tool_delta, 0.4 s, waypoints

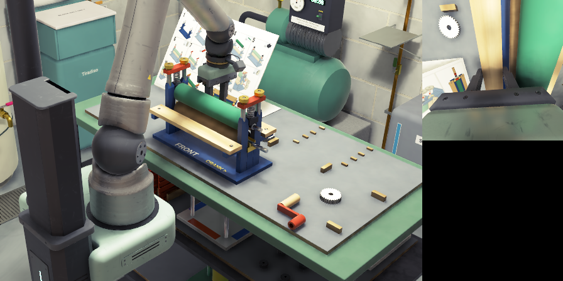R 30 786 1586, -3 100 -2, -72 -4 -70, 44. Base. Camera 904, 1 50 87, 100 -2 0

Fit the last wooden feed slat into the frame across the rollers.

R500500500500500500515 B500500500
